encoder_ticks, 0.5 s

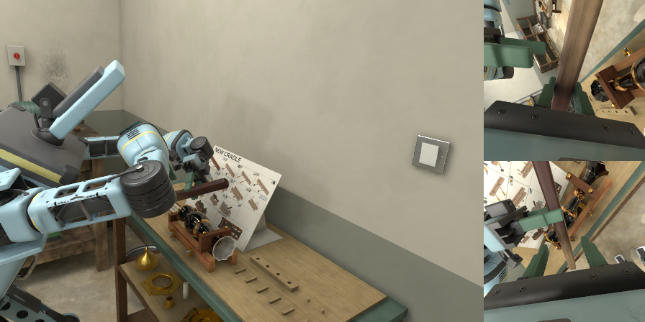R joints 139 25 -82 120 80 -83 -54, 462 -6 1043, 49 26 -83, -34 -82 -46, 60. L joints 118 27 -80 79 142 -68 -7, 531 -16 1019, -32 -83 -45, 59 19 -79, 32. Torso joints 352. Base. Camera 319 -1109 1487, 31 90 -30, 95 -30 7
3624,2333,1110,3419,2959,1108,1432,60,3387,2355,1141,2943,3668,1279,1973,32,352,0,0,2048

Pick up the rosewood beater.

3571,2311,1070,3385,2886,1145,1426,60,3387,2355,1141,2943,3669,1279,1974,0,352,0,0,2048
